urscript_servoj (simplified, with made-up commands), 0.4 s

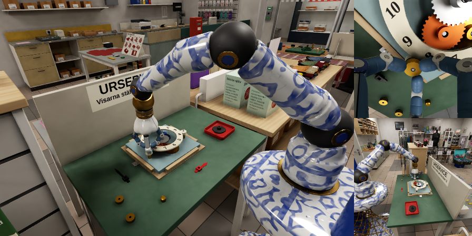R joints -51 47 -36 86 31 56 165, 533 243 69, 1 0 -100, -93 -36 -1, 22, tips 0 -19 132, 16 9 133, -13 15 133. Torso joints 525. Base. Camera 11 580 549, 63 -60 -49, -70 -72 -2
servoj([-0.8864, 0.8248, -0.6305, 1.5050, 0.5413, 0.9797, 2.8848])
rq_move(216)
set_thumb([0.000, -0.019, 0.132])
set_index([0.016, 0.009, 0.133])
set_middle([-0.013, 0.015, 0.133])
set_torso([0.525])
set_base([0.000, 0.000, 0.0000])

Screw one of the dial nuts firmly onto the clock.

servoj([-0.8896, 0.8158, -0.6350, 1.5056, 0.5360, 0.9891, 2.8879])
rq_move(175)
set_thumb([0.000, -0.030, 0.133])
set_index([0.027, 0.014, 0.133])
set_middle([-0.026, 0.016, 0.133])
set_base([0.000, 0.000, -0.0002])
